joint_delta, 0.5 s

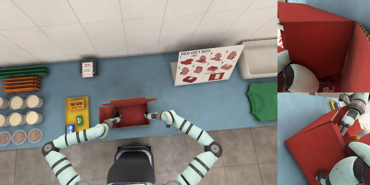R joints 81 71 -80 107 -73 36 102, 524 -133 836, 33 16 -93, -12 99 12, 3, tips 12 39 102, 14 54 104, 4 55 104. L joints 73 64 -74 123 -161 49 165, 529 103 827, 66 12 -74, -10 99 7, 0, tips 14 -33 104, 19 -43 105, 3 -43 106. Torso joints 167. Base. Camera 429 -63 1990, 21 0 -98, -2 -100 0

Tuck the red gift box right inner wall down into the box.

R486493502493503491489497t506526484i503484494m500491496 L498499499496498498500500t505472485i498515492m501516490 B500500500
